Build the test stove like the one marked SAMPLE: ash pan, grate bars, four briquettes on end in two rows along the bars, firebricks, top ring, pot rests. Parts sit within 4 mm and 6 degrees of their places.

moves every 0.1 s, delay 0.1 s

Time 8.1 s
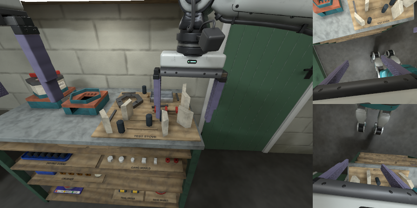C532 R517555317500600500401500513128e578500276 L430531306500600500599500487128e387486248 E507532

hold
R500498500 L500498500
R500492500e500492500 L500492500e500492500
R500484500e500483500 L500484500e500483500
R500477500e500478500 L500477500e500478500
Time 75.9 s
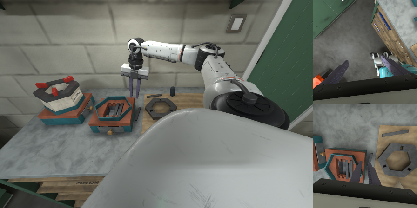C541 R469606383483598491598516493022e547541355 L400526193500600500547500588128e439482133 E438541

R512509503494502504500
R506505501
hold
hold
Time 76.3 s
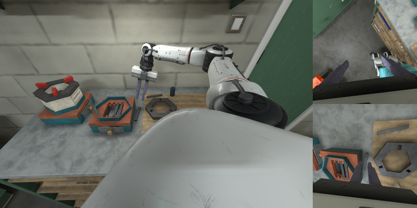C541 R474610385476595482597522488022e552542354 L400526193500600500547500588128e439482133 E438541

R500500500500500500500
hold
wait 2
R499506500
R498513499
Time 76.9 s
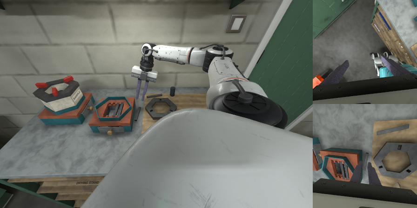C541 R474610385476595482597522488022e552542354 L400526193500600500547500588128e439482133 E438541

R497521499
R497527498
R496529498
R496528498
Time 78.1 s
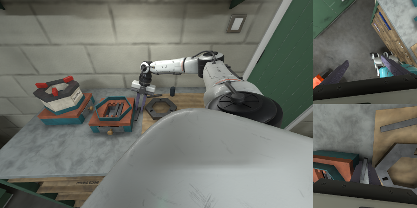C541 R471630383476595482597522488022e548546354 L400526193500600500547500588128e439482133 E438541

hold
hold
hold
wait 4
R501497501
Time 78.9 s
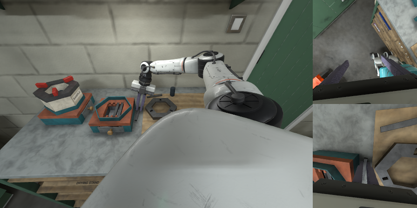C541 R471630383476595482597522488013e548546354 L400526193500600500547500588128e439482133 E438541

R502492502
R503482504
R506473504
R509466505
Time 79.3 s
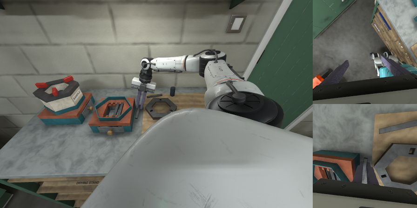C541 R473623384476595482597522488013e550544354 L400526193500600500547500588128e439482133 E438541

R509462505
R507461504
R503463502
R493470499499499498500
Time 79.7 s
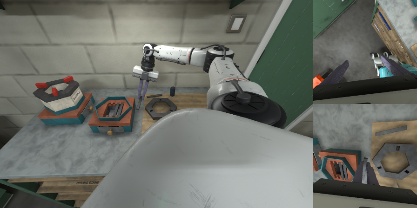C541 R476608386476595482597522488013e553542353 L400526193500600500547500588128e439482133 E438541

R482477495499498496500
R468485490500496495500e465498508
R459492487500495494500e454497507
R456497487500496493500
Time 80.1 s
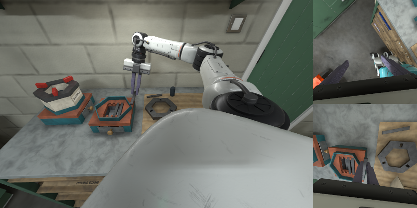C541 R464599382484597480599515494013e538541356 L400526193500600500547500588128e439482133 E438541

R455501486499496493500
R456505487500495493500
R458509487500496493500
R467515489500497495500
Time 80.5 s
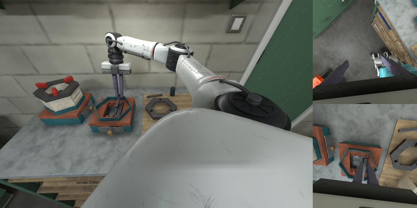C541 R447600377495598479600505499013e519541356 L400526193500600500547500588128e439482133 E438541

R476520493501498497500
R487518497501499498500
R494512499500499499500
R499506500
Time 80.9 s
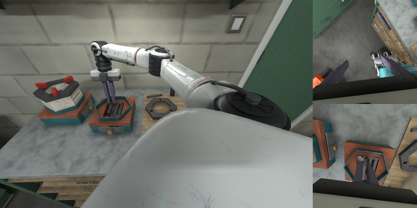C541 R437608374501598479600499502013e503543351 L400526193500600500547500588128e439482133 E438541

hold
hold
hold
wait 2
R500499500
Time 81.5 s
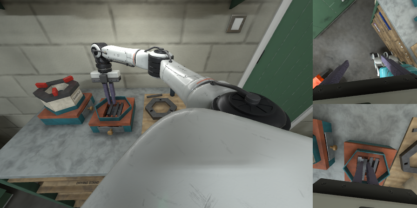C541 R437609374501598479600500502013e502543351 L400526193500600500547500588128e439482133 E438541

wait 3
R500502499
R500505498
R500506498500501501500
R500506499
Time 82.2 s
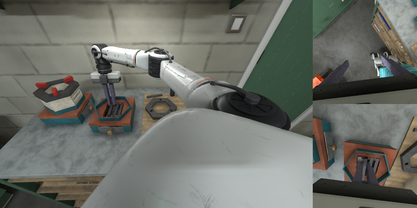C541 R437610374501598479600500502013e502544351 L400526193500600500547500588128e439482133 E438541

R501505499
R500504499
hold
hold
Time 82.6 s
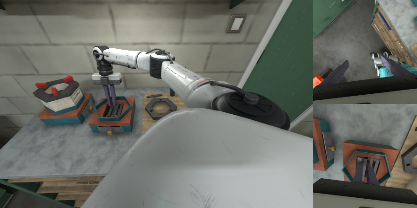C541 R437612374500598479600501502013e503545351 L400526193500600500547500588128e439482133 E438541

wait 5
R500501500
R500502500502500500500
R500503500504500500500
R500503500504500500500
R499502499503500500500
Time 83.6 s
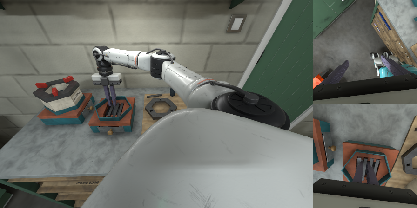C541 R437612374500598481600501502013e504545352 L400526193500600500547500588128e439482133 E438541

hold
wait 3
R500501500
R499501501
hold
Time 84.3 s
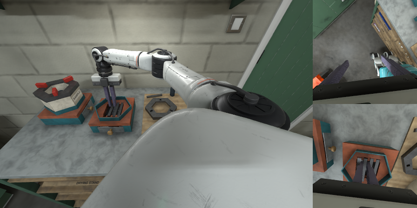C541 R437613374500599483600501502013e505545352 L400526193500600500547500588128e439482133 E438541

R500501501501500500510
R500500501500500500507
hold
R500499500
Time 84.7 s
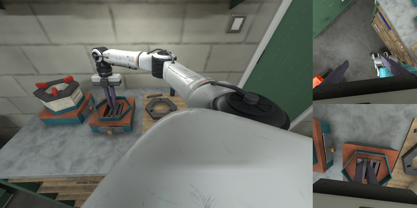C541 R437613374500599484600500502013e505545352 L400526193500600500547500588128e439482133 E438541

hold
hold
R503499500
R503495500500501499500
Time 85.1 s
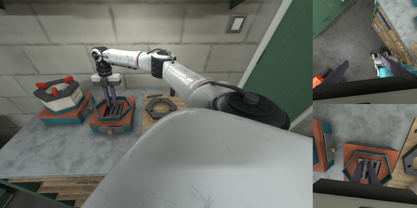C541 R437613374499599484600501502020e505545352 L400526193500600500547500588128e439482133 E438541

R504489501500502499510
R508480505501505499500
R512476509501508500500
R518480514501512500500
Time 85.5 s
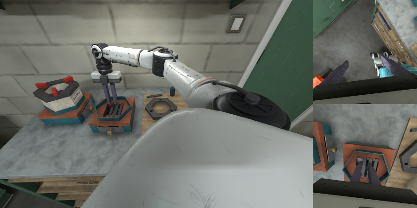C541 R439607376499599485600500497030e508542353 L400526193500600500547500588128e439482133 E438541

R524487517502516499500
R526494519502518499500
R526498520502518499500
R526500520502518499500
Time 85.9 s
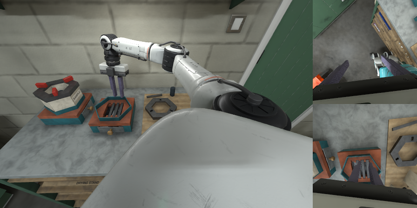C541 R448602382497599488597500476030e516540355 L400526193500600500547500588128e439482133 E438541

R527501519502518499500
R527504519502518499500
R526506519502517499500
R526509520502517499500
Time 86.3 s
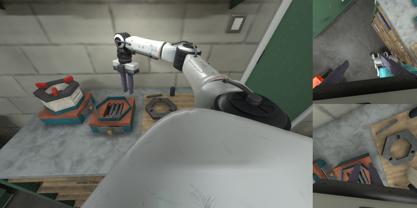C541 R460602391495600492587500450030e527541356 L400526193500600500547500588128e439482133 E438541

R527512520502518499500
R527514520501518498500
R527514519501518498500
R527513520502518498500
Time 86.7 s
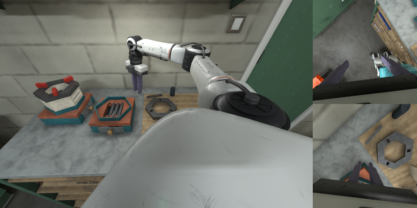C541 R472607400495600496570500429030e534542356 L400526193500600500547500588128e439482133 E438541

R528513519502518498500
R527514519501518498500
R527514520501517498500
R526513519501517498500
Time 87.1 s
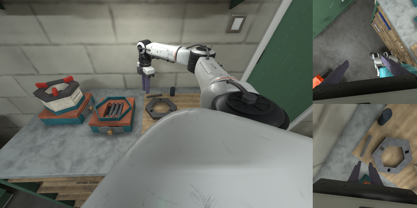C541 R484613408497600499547500412030e539543356 L400526193500600500547500588128e439482133 E438541

R525512517501516498500
R519509513501512499500
R511505508501507499500
R505502504501503499500
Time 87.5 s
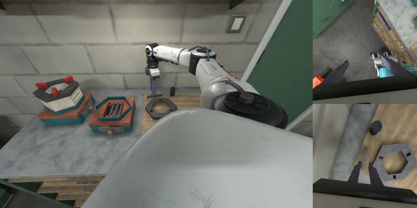C541 R494618415499600500526500403030e540544356 L400526193500600500547500588128e439482133 E438541

R501501501
hold
R500500500500500500500
hold
hold
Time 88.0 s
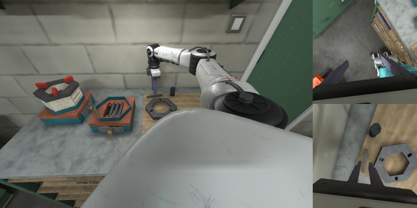C541 R496619416500600501523501403030e540544356 L400526193500600500547500588128e439482133 E438541

hold
R499507500
R499515500499500500500
R500520500
R500520501
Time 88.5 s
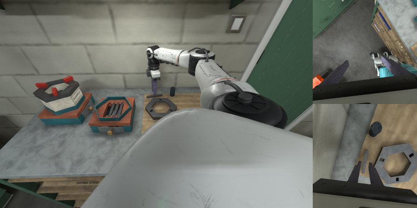C541 R495622416500600500523500403030e539545356 L400526193500600500547500588128e439482133 E438541

R499514500
R500507500
hold
hold
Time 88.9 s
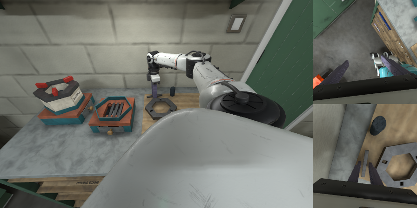C541 R495629416500600500523500403030e537548356 L400526193500600500547500588128e439482133 E438541

R500500500500500500470
hold
hold
hold
hold
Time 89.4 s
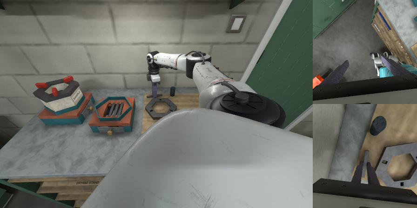C541 R495629416500600500523500403013e537548356 L400526193500600500547500588128e439482133 E438541

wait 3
R500496500
R499490500
R497481498500499500500
R494474495500496500500
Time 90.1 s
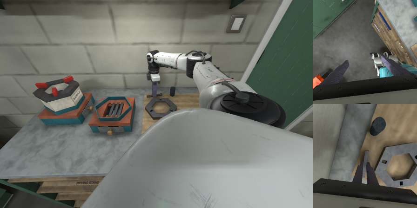C541 R495627416500600500523500403013e538547356 L400526193500600500547500588128e439482133 E438541

R487471489500492500500
R480471484500488500500e502487501
R474471480500484500500e498488501
R471472478499482500500
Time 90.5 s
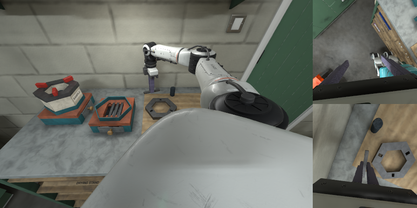C541 R488613411500600500537500407013e539541356 L400526193500600500547500588128e439482133 E438541

R470475477499482500500
R471478476499482500500
R471482476500482500500
R470487477500482500500
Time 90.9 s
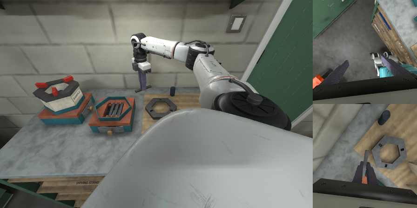C541 R477604402500600500559500419013e536540356 L400526193500600500547500588128e439482133 E438541

R470492477500482501500
R471496477499483500500
R471498477499483500500
R470499477500482500500
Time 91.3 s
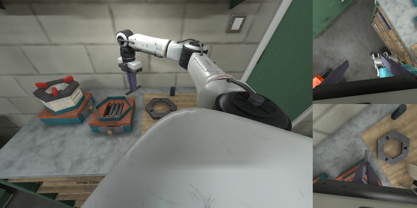C541 R464600392500600500578500438013e530539357 L400526193500600500547500588128e439482133 E438541

R470500477500482501500
R471500477500482501500
R471500477500482500500
R471500477500482500500
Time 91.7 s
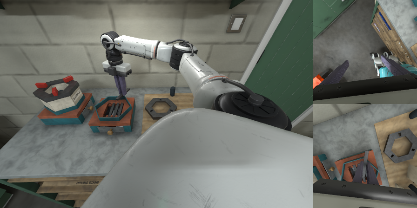C541 R449600380500600500594500465013e518539355 L400526193500600500547500588128e439482133 E438541

R471499477500482500500
R471500478500483501500
R474503480500485501500
R479508484500487500500
